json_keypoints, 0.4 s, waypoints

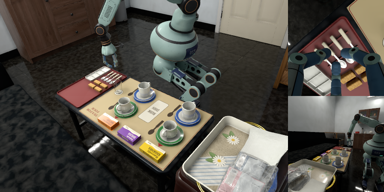R -302 -419 532, 11 6 -99, 38 -92 -1, 21, tips 0 -19 146, 16 9 146, -16 10 147. Base. Camera 741 -1175 1240, -57 55 -62, 74 67 -8
{"arm": {"points": [-316.1, -426.7, 651.0, -310.2, -400.2, 532.3, -294.5, -438.4, 531.7], "thumb": [0.0, -18.7, 146.5], "index": [15.9, 9.2, 146.2], "middle": [-16.2, 9.5, 146.6]}, "base": [0.0, 0.0, 0.000]}

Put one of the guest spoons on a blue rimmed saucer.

{"arm": {"points": [-332.8, -433.6, 633.3, -342.4, -418.8, 512.9, -309.0, -442.1, 514.2], "thumb": [0.0, -19.2, 146.6], "index": [16.1, 9.0, 146.7], "middle": [-16.3, 9.1, 146.7]}, "base": [0.4, -0.2, 0.000]}
